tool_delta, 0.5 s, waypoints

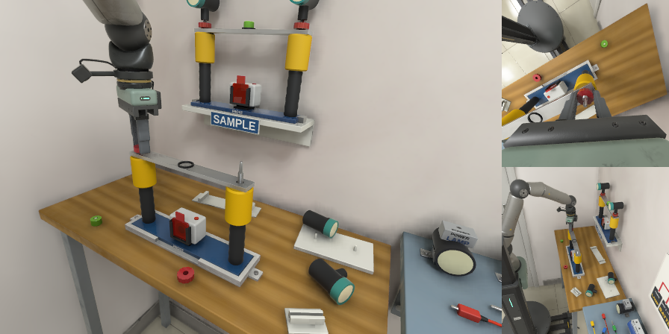R -225 185 528, 0 100 0, -62 0 78, 30. Base. Camera 394, 3 38 92, 100 -7 0

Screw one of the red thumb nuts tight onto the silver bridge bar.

R500500499499501622470 B500500500
